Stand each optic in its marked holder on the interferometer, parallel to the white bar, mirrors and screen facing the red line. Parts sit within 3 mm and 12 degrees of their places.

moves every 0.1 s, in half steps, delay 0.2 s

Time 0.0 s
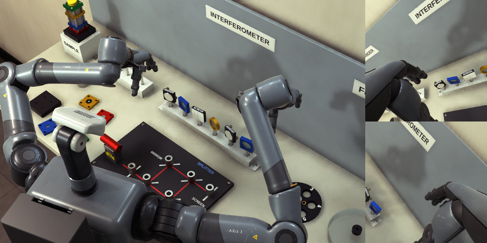C546 R541807548500600500541500591096t517487622i529606624m506607625r482607621e536816455 L442813598500600500459499409096t517513622i529394623m506393625r482393621e345796587

hold
B498500495
B493500482
R499498497 B486500464
R501498491 B480501446
L502496489 B476502435
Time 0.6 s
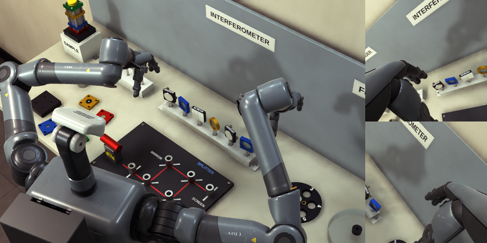C546 R542808544500600499544501590096t517487622i529606623m506607625r482607621e535816452 L444814596500600499457499410096t517513622i529394623m506393625r482393621e347796587

R501498491 B474502432
L501498498 B474502436
B476501442
B481501453
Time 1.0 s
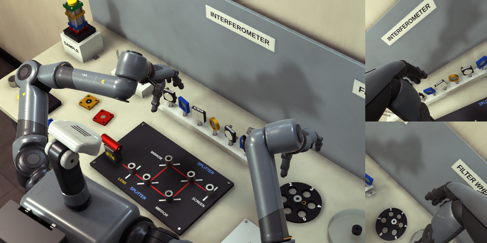C546 R548808505500600500560500580096t517487622i529606623m506607625r482607621e524816421 L462813576499600500440499420096t517513622i529394623m506393625r482393621e363796587

B487501468
R501502506 L499502504 B494500485
R502502508
R500502510
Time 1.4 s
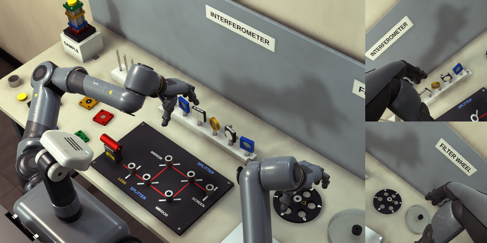C546 R546807480500600500570500571096t517487622i529606623m506607625r482607621e510817397 L470813561499600500431500428096t517513622i529394623m506393625r482393621e376795585

hold
hold
L498498496
hold
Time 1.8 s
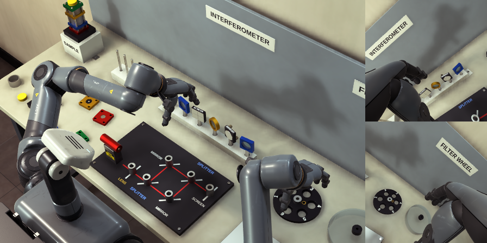C546 R546808483500600500570500572096t517487622i529606623m506607625r482607621e510816396 L470814563499600500431499428096t517513622i529394623m506393625r482393621e376796585

hold
hold
hold
hold
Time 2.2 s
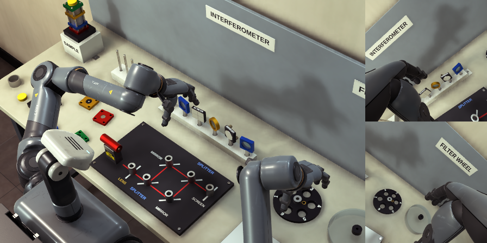C546 R546808482500600500570500572096t517487622i529606623m506607625r482607621e510816396 L470814563499600500431499428096t517513622i529394623m506393625r482393621e375796585

hold
Lr501516502
Lr504543493
Lr505561466
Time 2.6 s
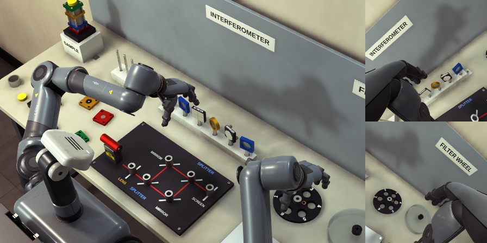C546 R546808482500600500570500572096t517487622i529606623m506607625r482607621e510816396 L470813562499600500431499428096t517513622i529394623m506393625r482394621e375796585

Lr503546449
hold
Lr500504482
Lr500501493
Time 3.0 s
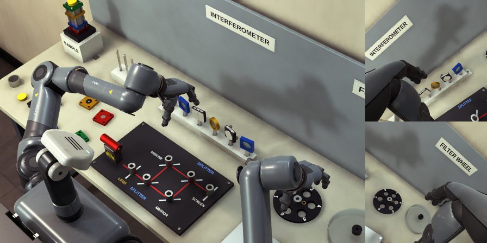C546 R546808482500600500570500572096t517487622i529606623m506607625r482607621e510816396 L470813562499600500431499428096t517513622i529394623m506393625r487459580e376796585

Lt500499501i500501501m500502500r500500495
L503508514500498500500t500493502i499507501m500507500
L508516532t500489502i499511501m500512500
L515534561500496500500i499514500m500512500
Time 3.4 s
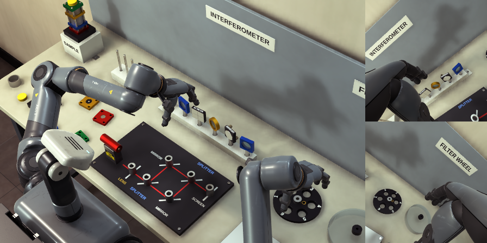C546 R546808482500600500570500572096t517487622i529606623m506607625r482607621e510816396 L470814563499600500431499428096t517512622i529396624m506394625r487460568e376796585

L522552589501494498500t500489500i499512500m500512500
L525566609501492498500t500490500i499512500m500512500
L528572613500494500500t500490499i499513500m500512500
L527578610500494500500t500490500i499512500m500512500
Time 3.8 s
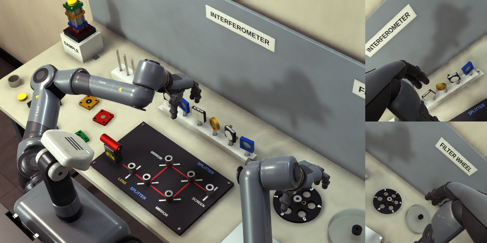C546 R546808482500600500570500572096t517487622i529606623m506607625r482607621e510816396 L474822577500600500433500425070t517498624i527412625m506410625r487460567e374800586

L525584606501494498500t500489500i499512500m500512500e499534504
L524590596501494498500t500489500i499507500m500512500e505534503
L521592584t500490500i500505500m500505500e508538503
L514580558501498498500t500490500i500504500m500505500e506532502
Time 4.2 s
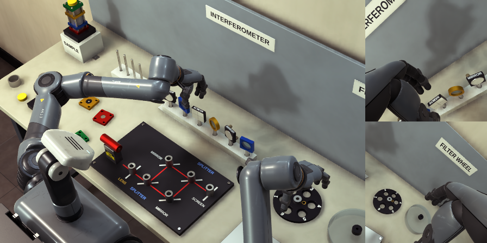C546 R546808482500600500570500572096t517487622i529606623m506607625r482607621e510816396 L479839601499600499437499423042t517485624i526428625m506426625r487460567e374808587

L509560530t500495499i500505499m500504499r500499499
L503534509t499500500i500501500m500501500r500499500
L501518503t500499500i500501500m500501500
Lt501488497i500505499m500505498r500500499
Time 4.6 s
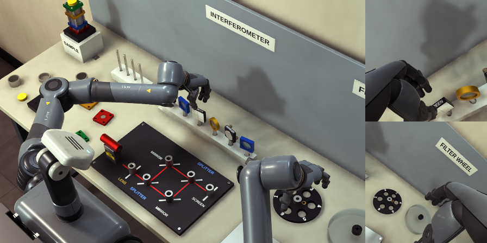C546 R546808482500600500570500572096t517487622i529606623m506607625r482607621e510816396 L482855611499600499438499422026t517475623i525433624m506433624r487460566e376814587

Lt500499500i500499500m500501500r500501500
Lt500501501m500499501
Li500497501m500497501r500500501
hold
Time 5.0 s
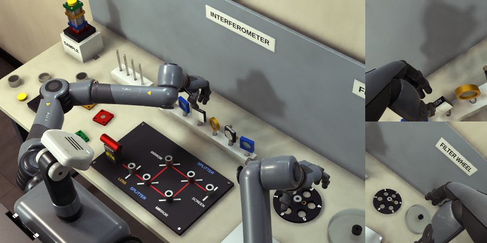C546 R546808482500600500570500572096t517487622i529606623m506607625r482607621e510816396 L482856611500600500438500422020t517471623i525434624m506435624r487460566e375816587

hold
hold
hold
L498498499
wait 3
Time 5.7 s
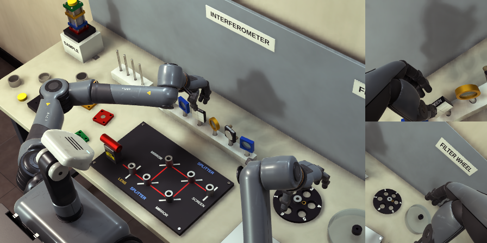C546 R546808482500600500570500572096t517487622i529606623m506607625r482607621e510816396 L482856611500600500438500422025t517474624i525433625m506432624r487460567e375816587

L498512499500498500500t500494500i500505500m500504500
L497524498t500493500i499506500m500505500
L497532498t500493500i499506500m500505500
L498532499t500494500i499506500m500505500
L500524500t500500499i499506499m500505500
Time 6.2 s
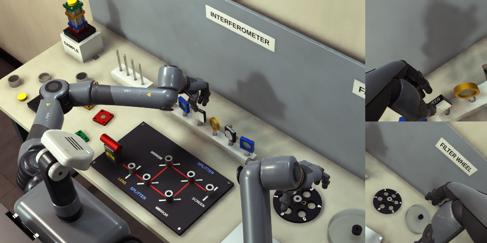C546 R546808482500600500570500572096t517487622i529606623m506607625r482607621e510816396 L482858611500600500439500421017t517469624i525436625m506435624r487460567e375817587

L500516500i500501499m500505500
L498510499m500505500
L500506500i500501500m500500499
L500502500t501486496i499507498m500505497r500500498
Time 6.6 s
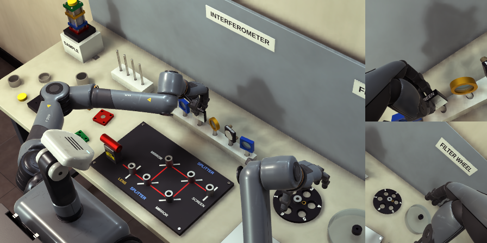C546 R546808482500600500570500572096t517487622i529606623m506607625r482607621e510816396 L482863611500600500438500421010t517468624i525442625m506441625r487460567e375819587

L500500500t503473490i499513495m500510494r500500497
L500490500t504466484i499517493m500515492r500500497
L500480500r500500497
L500464500t505468485i499517493r500500497
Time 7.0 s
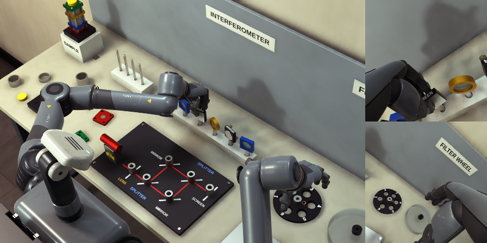C546 R546808482500600500570500572096t517487622i529606623m506607625r482607621e510816396 L482864611500600500438500421007t517466623i524442624m506443624r487460565e375819587

L499452494500502500500t505469485i499518492m500516492r500500497
L502446479503520499500r500500497
L504446459503540499500
L505454436500556500500r500499497e481476499
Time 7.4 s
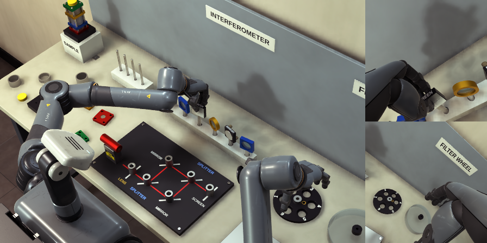C546 R546808482500600500570500572096t517487622i529606623m506607625r482607621e510816396 L482858611500600500438500421006t516464623i524442624m506442624r487460561e375817587

L508460416500564500500e481480499
L510466403500570500500e488486499
L510474396500570500500r500499499e496492499
L510478396501568498500e503492499
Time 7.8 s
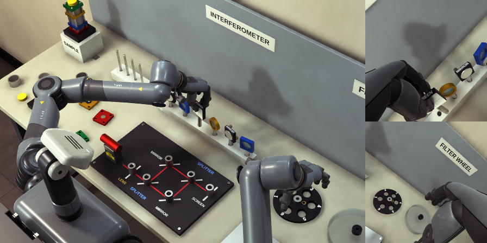C546 R546807482500600500570500572096t517487622i529606623m506607625r482607621e510816396 L483848598501600501413501450006t516464623i524442624m506443624r487459558e371812587

L511484394498568499500
L511488394498568499500
L511494394498568499500
L511502391500570500500
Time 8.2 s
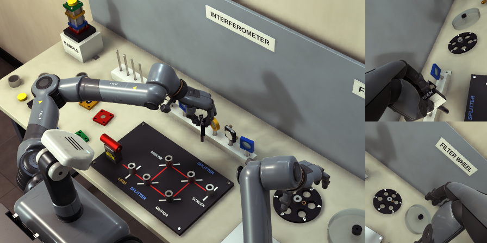C546 R546808482500600500570500572096t517487622i529606623m506607625r482607621e510816396 L485843575501600501400501499006t516464623i524442624m506443624r487458557e372811587

L511510394500568500500
L510522403497562501500
L507530418497554501500
L506534448498532499500
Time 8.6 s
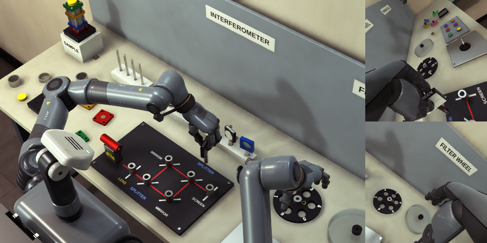C546 R546808482500600500570500572096t517487622i529606623m506607625r482607621e510816396 L487843553502600500412502548006t516464623i524442624m506443624r487458557e381814587

L504532473500512500500
L500522490
L498510499
hold
